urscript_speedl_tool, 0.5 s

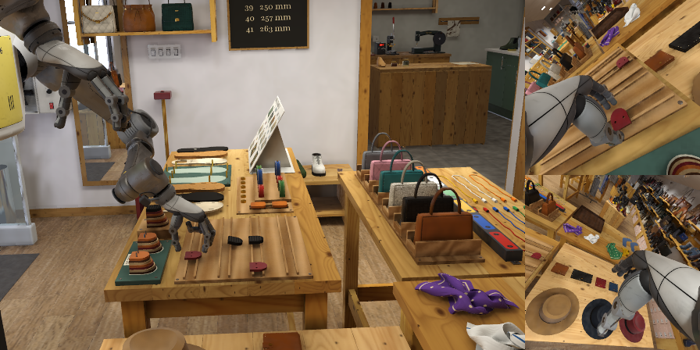R -312 184 961, 0 100 0, 98 0 -22, 104, tips 9 -10 133, 25 112 135, 7 113 135, -11 113 131. L -210 614 1361, -1 100 0, -100 -1 -4, 56, tips 13 -15 134, 26 -87 136, 7 -86 135, -11 -44 71. Base. Camera 1521, -1 29 96, 100 3 0

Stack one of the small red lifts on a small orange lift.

speedl(in_tool([-0.001, -0.001, 0.000, 0.00, 0.00, 0.00]), a=5) # right
rq_move(0) # right
set_thumb([0.000, 0.000, 0.000]) # right
set_index([0.000, 0.000, 0.000]) # right
set_middle([0.000, 0.000, 0.000]) # right
set_ring([0.000, 0.000, 0.000]) # right
speedl(in_tool([0.001, -0.003, 0.002, 0.00, 0.00, 0.00]), a=5) # left
rq_move(117) # left
set_thumb([0.000, 0.000, 0.000]) # left
set_index([0.000, 0.000, 0.000]) # left
set_middle([0.000, 0.000, 0.000]) # left
set_ring([0.000, 0.000, 0.000]) # left
set_base([0.000, 0.000, 0.000])
